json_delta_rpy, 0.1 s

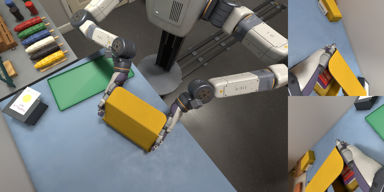R 630 83 992, 49 83 -25, 66 -55 -52, 30, tips 56 104 74, 27 143 97, 4 154 102, -18 144 98, -40 122 85. L 629 182 992, 48 -84 -26, -66 -54 52, 29, tips 55 -104 74, 27 -143 97, 4 -153 102, -18 -143 100, -40 -123 85. Base. Camera 736 211 1537, -33 -15 -93, -53 85 5

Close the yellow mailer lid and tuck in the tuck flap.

{"right": {"position": {"x": -7.8, "y": -1.2, "z": -5.5}, "rotation": {"roll": -0.8, "pitch": -1.5, "yaw": 0.9}, "grip": 0.34, "thumb": {"thumb_x": -1.2, "thumb_y": -1.0, "thumb_z": 1.1}, "ring": {"ring_x": -0.6, "ring_y": 0.6, "ring_z": 1.0}}, "left": {"position": {"x": -8.4, "y": 0.6, "z": -4.7}, "rotation": {"roll": 0.6, "pitch": -1.9, "yaw": -0.5}, "grip": 0.33, "ring": {"ring_x": 0.1, "ring_y": -0.9, "ring_z": -2.0}}}
